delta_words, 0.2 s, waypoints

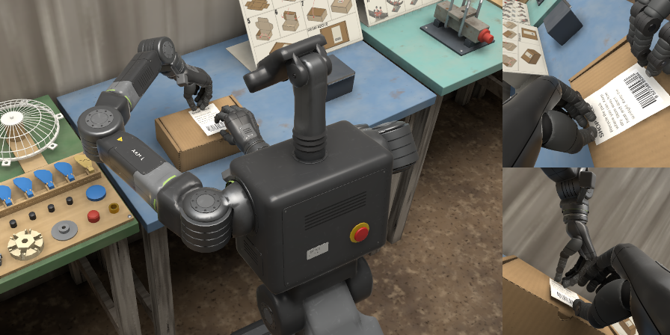R -39 1103 1292, -43 56 71, -28 -83 48, 18, tips 15 29 124, 21 62 125, 4 62 125, -13 63 122, -28 65 109. L -107 1120 1393, -2 100 -1, -86 -2 -51, 5, tips 14 -37 124, 21 -58 125, 4 -58 125, -12 -58 122, -27 -60 109. Base. Camera 1211, 2 69 72, 100 -3 0

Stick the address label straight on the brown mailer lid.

R down 1 away 1 tipaway 0 close 2t500502500i500500500m500500500r500500500l500500500 L left 2 down 8 tipaway 0 open 4t498503500i500497501m500498501r500500500l500500500 B500500500
